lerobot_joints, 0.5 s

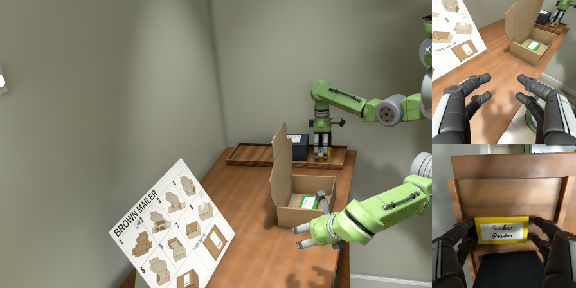R joints 28 0 60 42 45 -126 -75, 495 -420 809, 0 0 -100, -2 100 0, 104, tips 18 -60 147, 18 60 147, -18 60 147, -18 -60 147. L joints 60 -35 92 43 115 -146 55, 400 361 930, 52 -63 -57, -77 -64 0, 45, tips 19 31 146, 18 -31 146, -18 -31 146, -18 31 147. Torso joints 673. Base. Camera 189 1411 1638, 36 -85 -38, -93 -34 -12
{"right_j1.pos": 28.3, "right_j2.pos": -0.2, "right_j3.pos": 59.8, "right_j4.pos": 41.7, "right_j5.pos": 44.6, "right_j6.pos": -125.9, "right_j7.pos": -75.1, "right_grip.pos": 82, "right_thumb_x.pos": 18.4, "right_thumb_y.pos": -60.0, "right_thumb_z.pos": 146.6, "right_index_x.pos": 18.4, "right_index_y.pos": 59.7, "right_index_z.pos": 146.7, "right_middle_x.pos": -18.4, "right_middle_y.pos": 59.8, "right_middle_z.pos": 146.6, "right_ring_x.pos": -18.4, "right_ring_y.pos": -60.4, "right_ring_z.pos": 146.7, "left_j1.pos": 59.8, "left_j2.pos": -34.5, "left_j3.pos": 91.6, "left_j4.pos": 42.5, "left_j5.pos": 114.7, "left_j6.pos": -146.1, "left_j7.pos": 55.3, "left_grip.pos": 36, "left_thumb_x.pos": 18.6, "left_thumb_y.pos": 30.5, "left_thumb_z.pos": 146.2, "left_index_x.pos": 18.4, "left_index_y.pos": -30.5, "left_index_z.pos": 146.4, "left_middle_x.pos": -18.4, "left_middle_y.pos": -30.7, "left_middle_z.pos": 146.3, "left_ring_x.pos": -18.4, "left_ring_y.pos": 30.7, "left_ring_z.pos": 146.5, "t1.pos": 673.2, "forward.pos": 0.0, "left.pos": 0.0, "turn_left.pos": 0.0}

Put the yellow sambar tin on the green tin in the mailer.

{"right_j1.pos": 28.3, "right_j2.pos": -0.1, "right_j3.pos": 58.9, "right_j4.pos": 41.8, "right_j5.pos": 43.9, "right_j6.pos": -124.8, "right_j7.pos": -75.7, "right_grip.pos": 79, "right_thumb_x.pos": 18.4, "right_thumb_y.pos": -57.0, "right_thumb_z.pos": 146.6, "right_index_x.pos": 18.4, "right_index_y.pos": 56.7, "right_index_z.pos": 146.7, "right_middle_x.pos": -18.4, "right_middle_y.pos": 56.8, "right_middle_z.pos": 146.6, "right_ring_x.pos": -18.4, "right_ring_y.pos": -58.4, "right_ring_z.pos": 146.8, "left_j1.pos": 59.8, "left_j2.pos": -34.5, "left_j3.pos": 91.6, "left_j4.pos": 42.5, "left_j5.pos": 114.7, "left_j6.pos": -146.1, "left_j7.pos": 55.3, "left_grip.pos": 36, "left_thumb_x.pos": 18.5, "left_thumb_y.pos": 30.6, "left_thumb_z.pos": 146.2, "left_index_x.pos": 18.4, "left_index_y.pos": -30.0, "left_index_z.pos": 146.5, "left_middle_x.pos": -18.4, "left_middle_y.pos": -31.4, "left_middle_z.pos": 146.3, "left_ring_x.pos": -18.4, "left_ring_y.pos": 30.6, "left_ring_z.pos": 146.4, "t1.pos": 673.1, "forward.pos": 0.1, "left.pos": 0.0, "turn_left.pos": 0.0}
